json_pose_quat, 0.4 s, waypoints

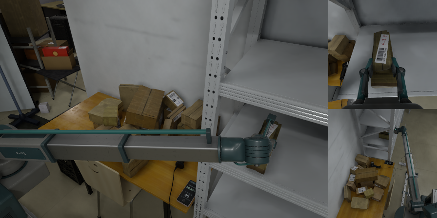R 575 -960 445, 86 -1 -51, -1 -100 0, 42. Base. Camera -160 -1006 1053, 68 46 -58, 54 -84 -3
{"arm": {"position": [0.575, -0.960, 0.445], "rotation": [0.003, 0.869, -0.004, 0.495], "gripper": 0.042}, "base": [0.000, 0.000, 0.000]}

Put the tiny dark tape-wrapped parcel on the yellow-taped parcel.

{"arm": {"position": [0.575, -0.960, 0.446], "gripper": 0.069}}
